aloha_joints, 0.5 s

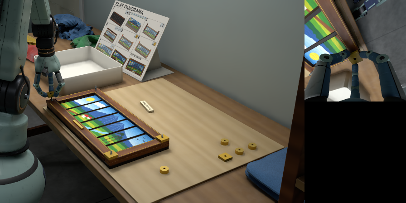R joints -50 1 136 -15 37 -61, 185 238 877, 1 -1 -100, -55 84 -1, 31, tips 0 -23 146, 18 11 146, -24 13 146. Torso joints 177. Base. Camera -339 -1215 1561, 51 75 -43, 83 -55 2
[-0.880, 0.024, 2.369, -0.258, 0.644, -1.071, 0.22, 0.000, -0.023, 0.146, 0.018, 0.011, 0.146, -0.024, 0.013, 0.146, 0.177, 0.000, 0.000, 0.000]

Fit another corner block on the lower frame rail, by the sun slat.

[-0.880, 0.034, 2.378, -0.266, 0.624, -1.063, 0.11, 0.000, -0.016, 0.144, 0.017, 0.010, 0.145, -0.017, 0.006, 0.143, 0.177, 0.000, 0.000, 0.000]
